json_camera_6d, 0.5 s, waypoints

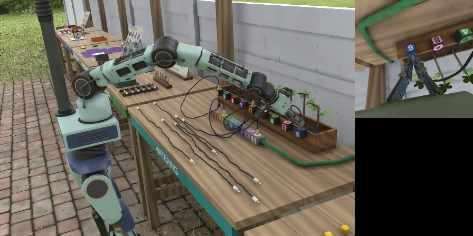R 490 13 1510, 71 49 50, -38 -33 86, 10. Base. Camera 1595, -9 -93 -36
{"arm": {"position": [0.490, 0.013, 1.510], "rotation": [-0.592, 0.804, 0.044, -0.383, -0.329, 0.863], "gripper": 0.010}, "base": [0.000, 0.000, 0.000]}

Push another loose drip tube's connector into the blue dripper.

{"arm": {"position": [0.489, 0.033, 1.519], "rotation": [-0.593, 0.804, 0.044, -0.383, -0.329, 0.863], "gripper": 0.000}, "base": [-0.001, 0.000, 0.000]}
